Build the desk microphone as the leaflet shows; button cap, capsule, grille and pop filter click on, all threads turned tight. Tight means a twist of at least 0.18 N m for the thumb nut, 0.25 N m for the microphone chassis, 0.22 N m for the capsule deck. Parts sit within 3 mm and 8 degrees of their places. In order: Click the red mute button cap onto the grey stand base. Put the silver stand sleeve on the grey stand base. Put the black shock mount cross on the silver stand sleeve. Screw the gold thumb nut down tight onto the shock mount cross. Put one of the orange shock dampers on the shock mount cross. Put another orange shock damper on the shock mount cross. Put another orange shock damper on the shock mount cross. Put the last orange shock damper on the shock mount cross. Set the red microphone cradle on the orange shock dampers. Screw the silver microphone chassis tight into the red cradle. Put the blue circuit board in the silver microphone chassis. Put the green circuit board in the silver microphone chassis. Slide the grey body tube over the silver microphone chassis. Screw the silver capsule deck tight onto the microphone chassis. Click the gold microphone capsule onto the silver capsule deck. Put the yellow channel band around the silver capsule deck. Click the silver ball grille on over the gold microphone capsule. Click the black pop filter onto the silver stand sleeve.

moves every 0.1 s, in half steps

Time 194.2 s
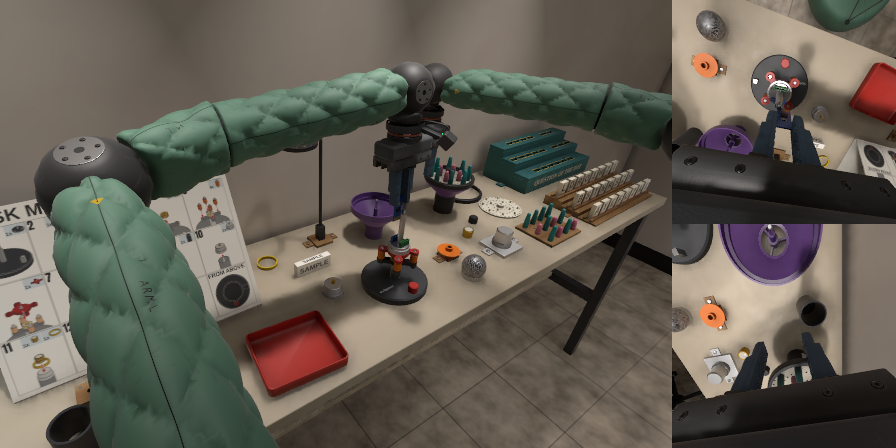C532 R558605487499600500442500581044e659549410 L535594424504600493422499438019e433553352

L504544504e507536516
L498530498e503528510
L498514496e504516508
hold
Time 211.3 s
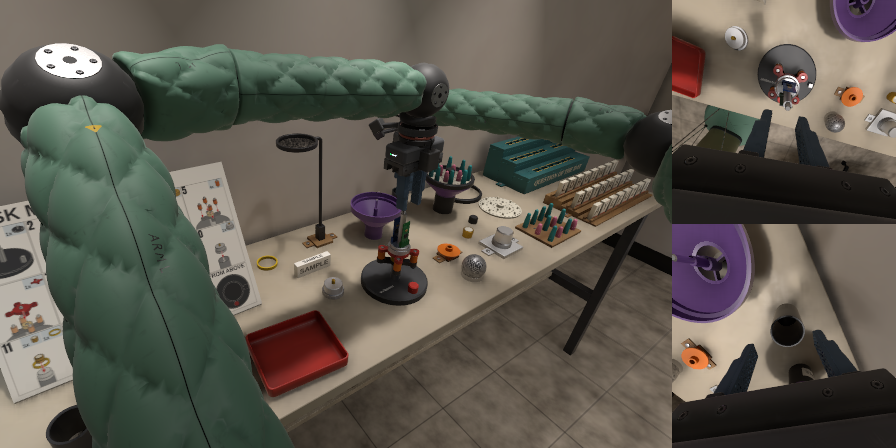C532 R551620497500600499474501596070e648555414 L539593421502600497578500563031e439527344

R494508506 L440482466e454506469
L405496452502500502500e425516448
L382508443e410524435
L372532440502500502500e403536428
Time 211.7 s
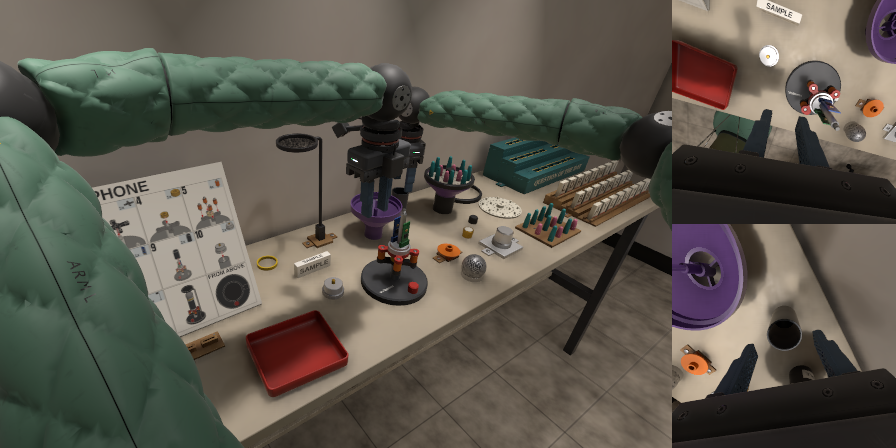C532 R550621498500600500476500597070e646556414 L518593410502600498578500563031e424528332

L372562440502500502500e403550426
L387588447502500502500e416560437
L411594457502500502500
L440584470
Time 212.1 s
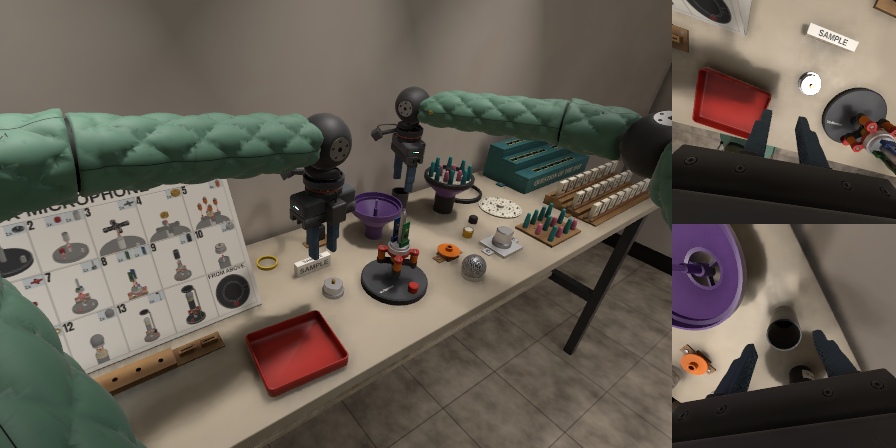C532 R550621498500600500476500597070e646556414 L496612400501600500578499563031e405538316

L473554484
L494526494
L502506498
hold
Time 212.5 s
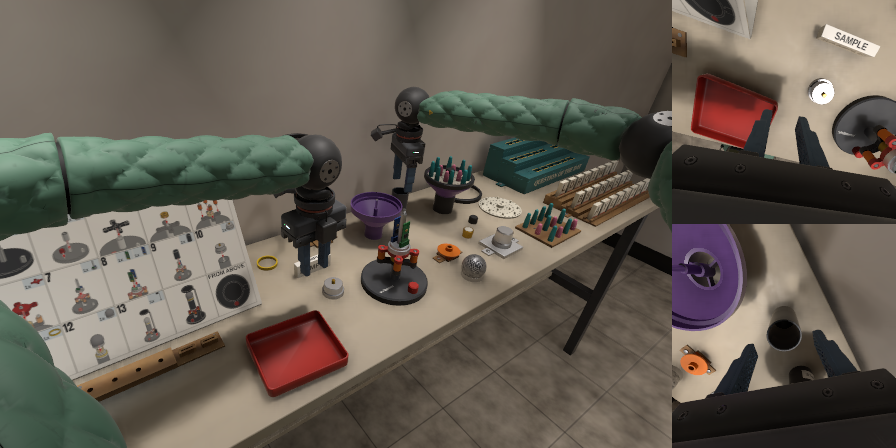C532 R550621498500600500476500597070e646556414 L494618399500600500578500563031e402542314

hold
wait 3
L502498500
hold
hold
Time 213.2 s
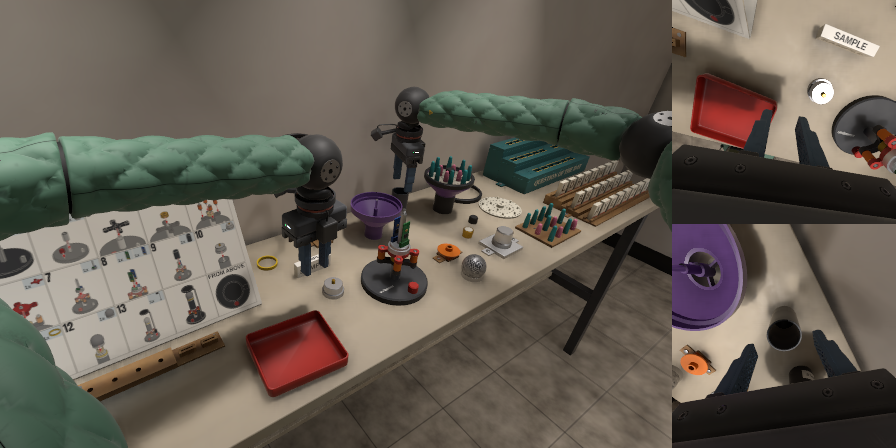C532 R550621498500600500476500597070e646556414 L494618399500600500578500563031e402542315

L502496498
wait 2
R500502498
R500510498
R500524498
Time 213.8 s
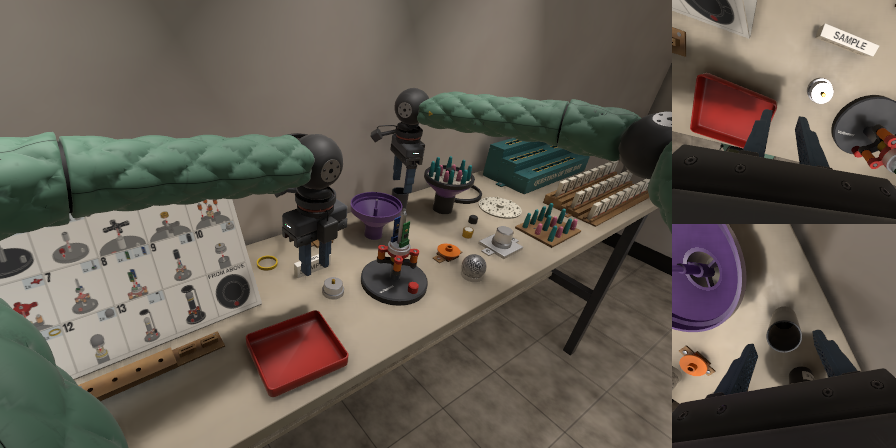C532 R550622498500600500476500597070e646557415 L494618399500600500578500563031e402542315

R500536498
R502538498
R502532498
R502520498
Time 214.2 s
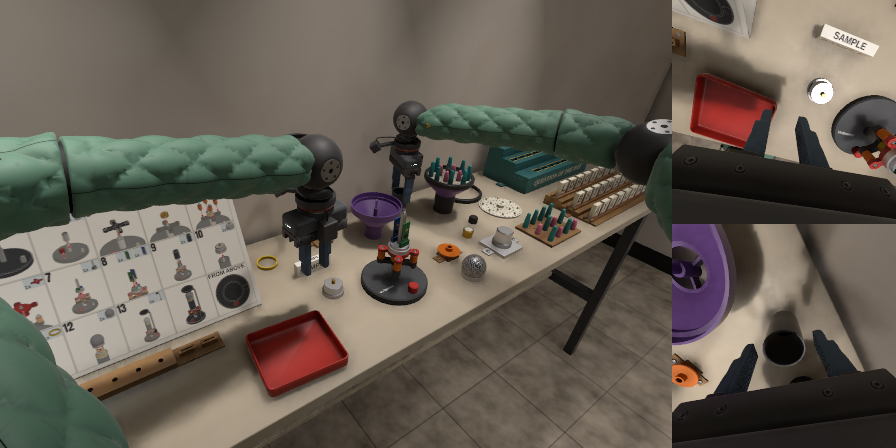C532 R550630498500600500476500597070e646560415 L494618399500600500578500563031e402542315

hold
R500498498
R500496496500500500460
R500496498500500500460
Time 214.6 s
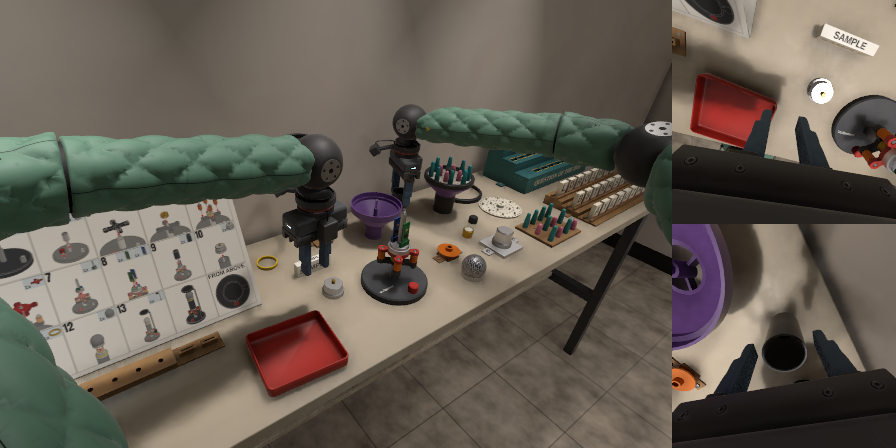C532 R550632498500600500476500597070e646561416 L494618399500600500578500563031e402542315

R502496498500500500460
hold
R502498498502500500460
R500498498502500502490
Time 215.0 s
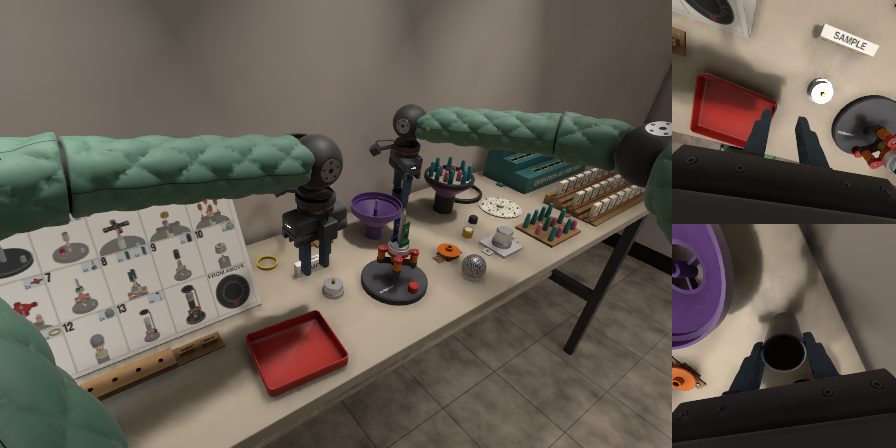C532 R550632498500600500476500597047e646561416 L494618399500600500578500563031e402542315

R500498498500500500490
R500498498500500500490
hold
hold
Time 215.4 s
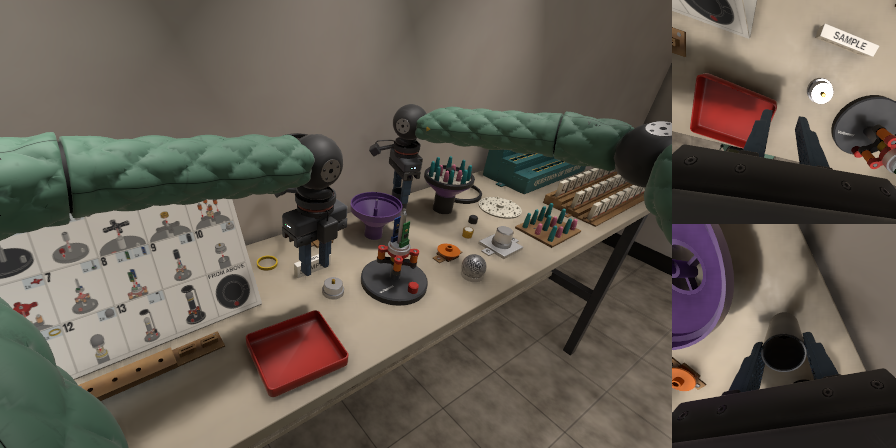C532 R550632498500600500476500597047e647561416 L494618399500600500578500563031e402542315

hold
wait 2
R502486498e480504505
R502470498e482492501
R500438498
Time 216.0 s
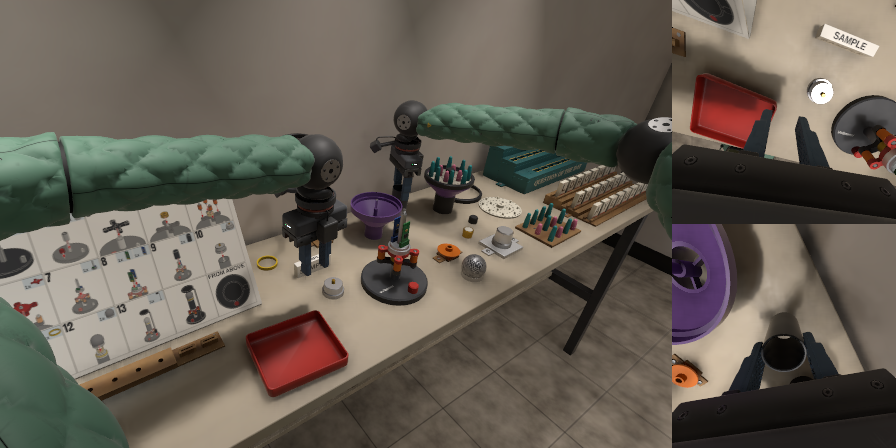C532 R550629498500600500476500597047e647559415 L494618399500600500578500563031e402542315

R500410494
R497388480
R495386458
R487382421500498500500
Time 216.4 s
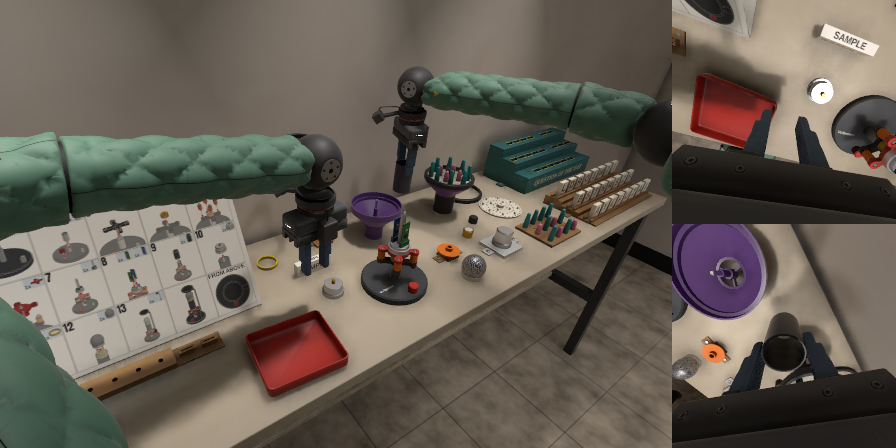C532 R549605492500600501476499597047e648549412 L494618399500600500578500563031e402542315

R481386385498496500500
R480386367498496500500e526442472
R478388361498496500500
R477404357498496502500
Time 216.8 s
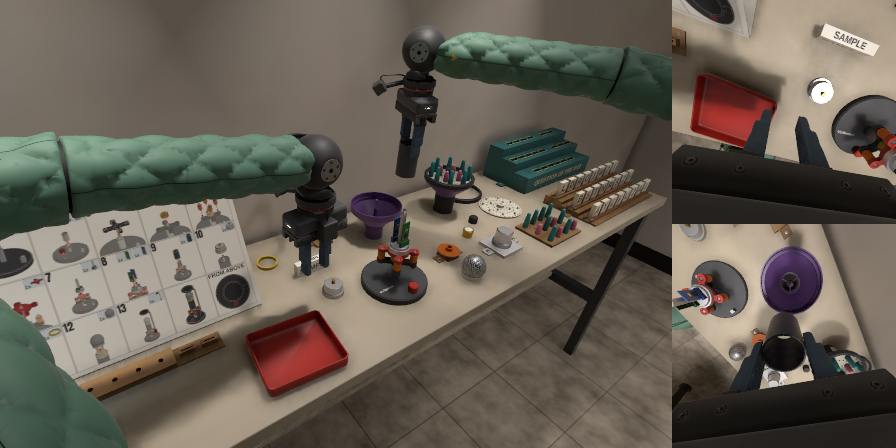C532 R545582464500600501473499596047e657535405 L494617399500600500578500563031e402542315

R477430357498494502500
R477460359498494500500
R478486363498496500500e505482490
R480500375498496500500e504488492
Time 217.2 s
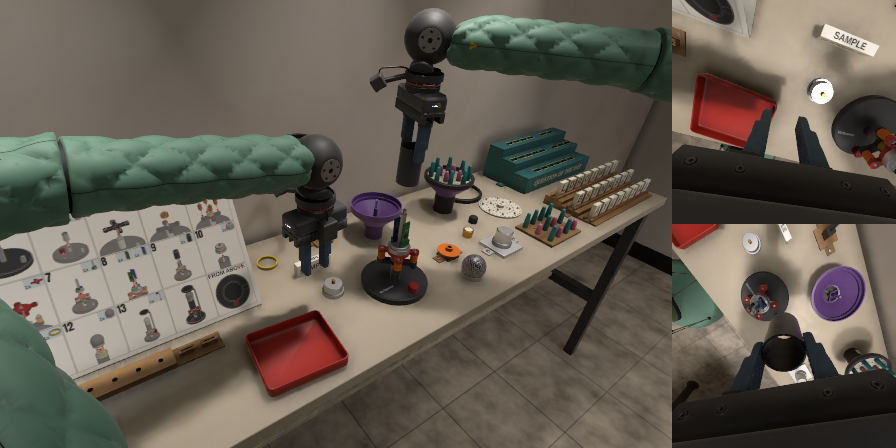C532 R540575435499600501469499595047e662528400 L494618399500600500578500563031e402542315

R484506397e498494498
R490520434498498500500e494506506
R494528470e493516510
R500524492e493518510
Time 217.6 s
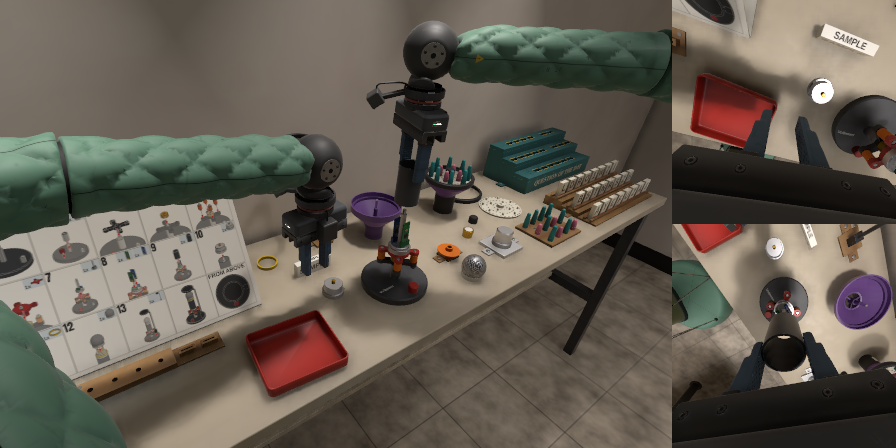C532 R538580423499600500468500595047e663527400 L494618399500600500578500563031e402542315

Re493512508
hold
hold
hold
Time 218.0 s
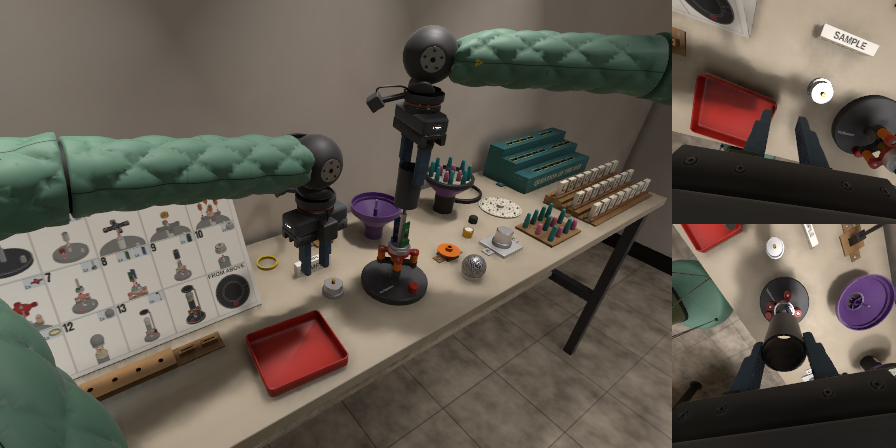C532 R538580423499600500468500595047e663528400 L494618399500600500578500563031e402542315

hold
R500504498
R500514496
R500532496
R500550498
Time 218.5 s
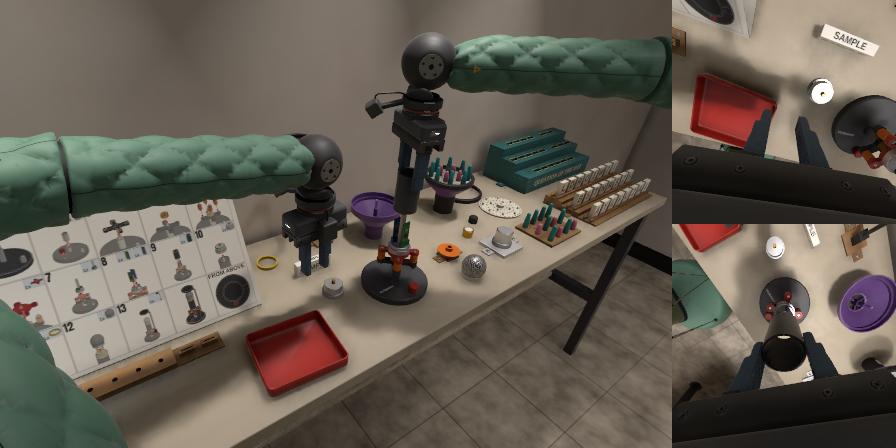C532 R538584423499600500468500595047e663529401 L494618399500600500578500563031e402542315

R502562498
R502566498
R502564498
R502560498e491532517
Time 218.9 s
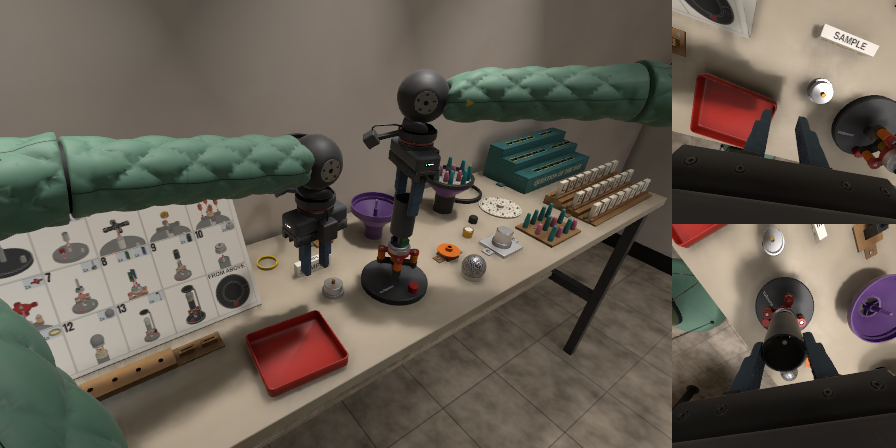C532 R538599423499600500468500595047e663535403 L494618399500600500578500563031e402542315

R502544498e491522513
R500526498e491518511
R500510498e493512508
R502502498e492510506
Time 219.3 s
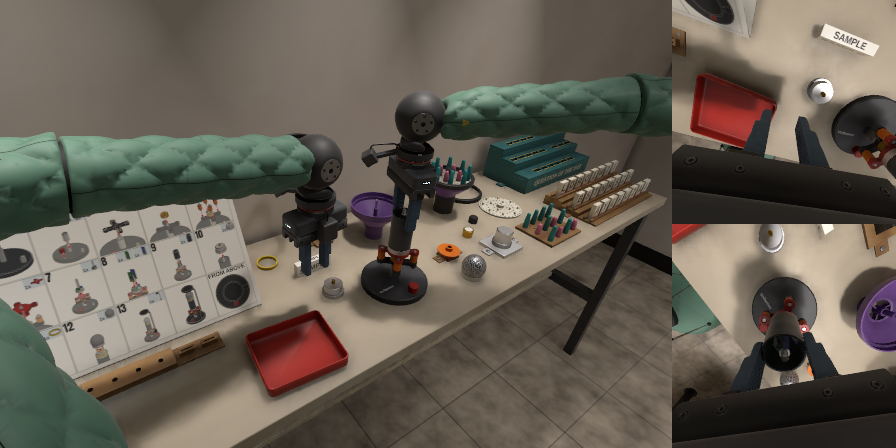C532 R538605423499600500468500595047e663538405 L494618399500600500578500563031e402542315

R502500498e490510507
Re492510506
hold
hold
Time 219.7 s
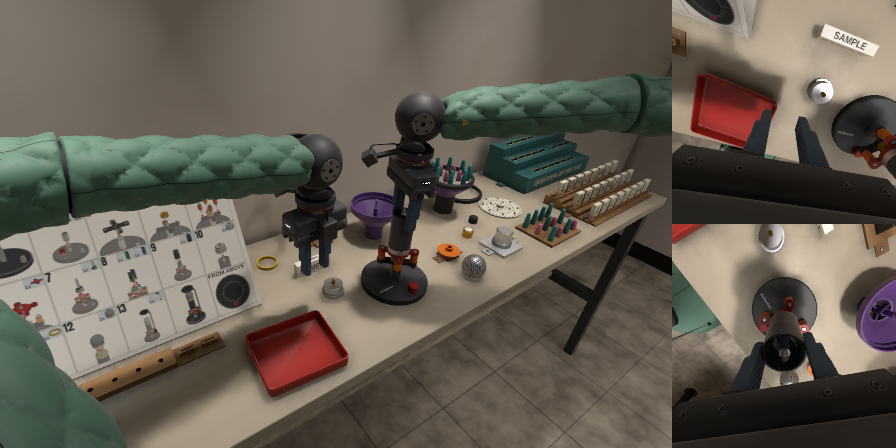C532 R538605423499600500468500595047e663538405 L494618399500600500578500563031e402542315

hold
hold
R502500498500500500513
hold
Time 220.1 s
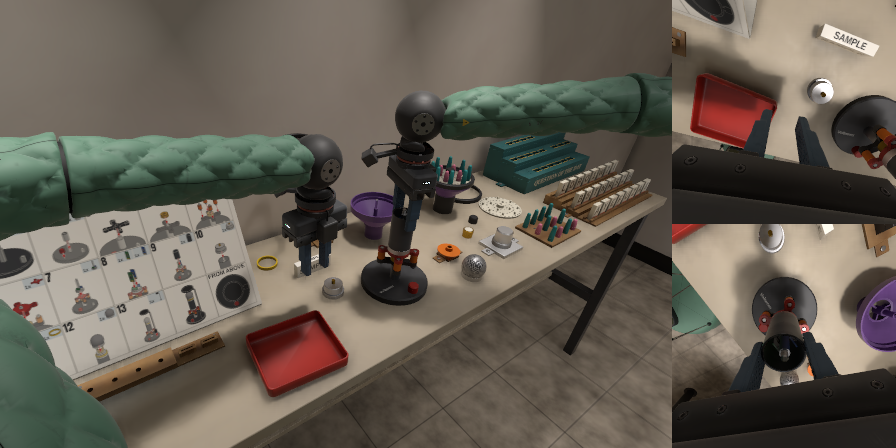C532 R538605423499600500468500595047e663538405 L494618399500600500578500563031e402542315

hold
hold
R502492498 L504502502
R500480498 L509510511500498500500
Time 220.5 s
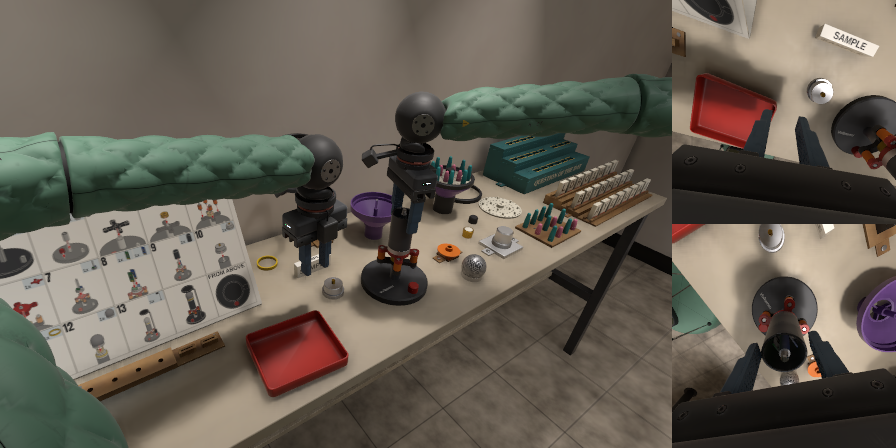C532 R538606423499600500468500595060e663538405 L494618400500600500578500563031e402542315

R502462496 L522526527500494500529
R506438494500498500500 L537550552500490500500e542520570
R523434485500494500500 L544560561500490502500e551524579
R554454463500488500500 L537552552500492502500e544526567
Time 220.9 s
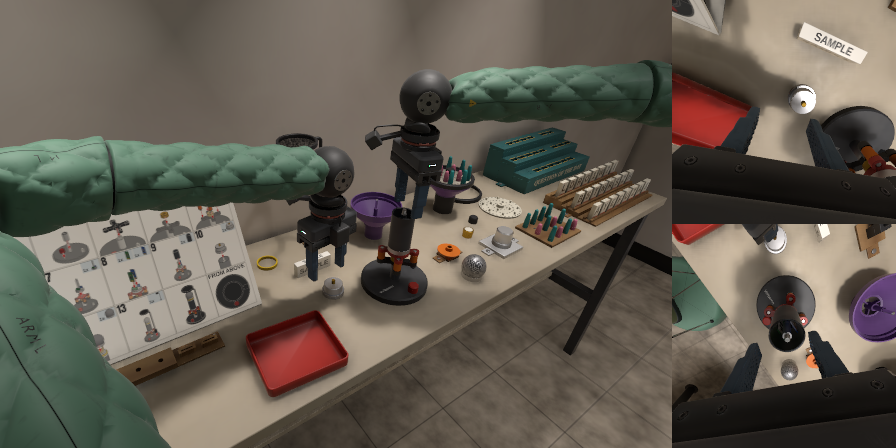C532 R540595422499600500466500594060e666534402 L500627409500600499574500567060e409545326

R583476441500482500500 L526532532502494500500
R602488424500478500500e596516464 L513510513
R611506415500474500500e604528460
R615532413500474498500e608544459
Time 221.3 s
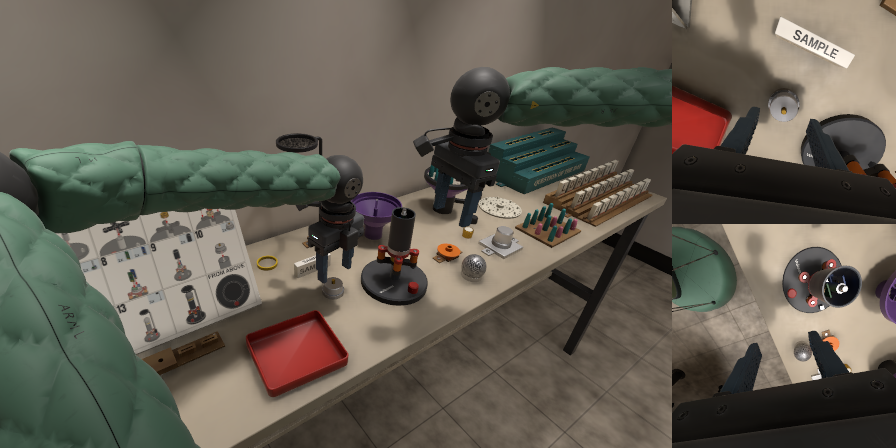C532 R560593408499600500452499588060e686536394 L504632414500600500572500569060e413547331

R611562419500474498500e600562462
R602590428498476498500e596570462
R582598439498480498500
R548580461
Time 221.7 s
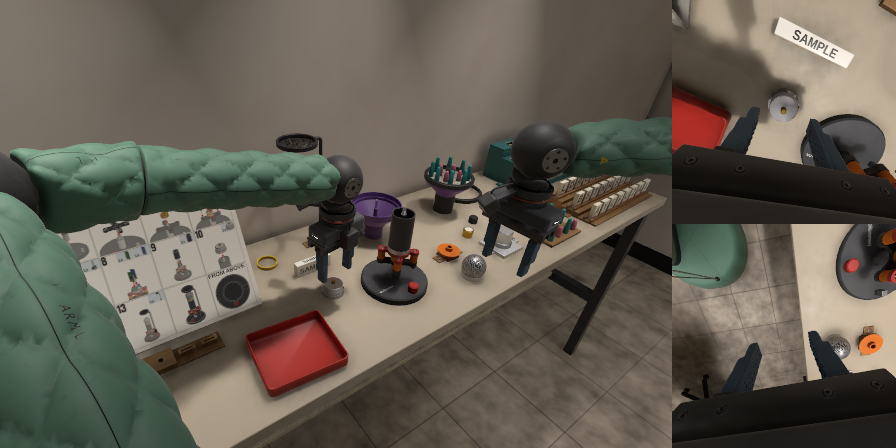C532 R582610393499600500438500578060e708549385 L504632414500600500572500569060e413547331

R519552481500496498500
R504524492
hold
R498498498
